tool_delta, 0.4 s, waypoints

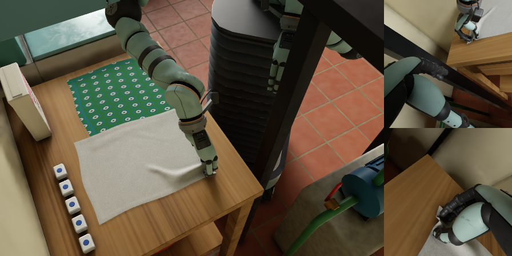R 37 770 415, 1 100 -1, 40 -1 -92, 20, tips 12 23 104, 18 55 105, 3 56 105. L 207 638 595, 0 100 0, 28 0 96, 81, tips 13 10 103, 18 -89 104, 3 -89 105. Camera 783, 0 83 56, 100 0 0

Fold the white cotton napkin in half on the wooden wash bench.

R500494504500500500487t501505500i500493500m500492500 L500499500
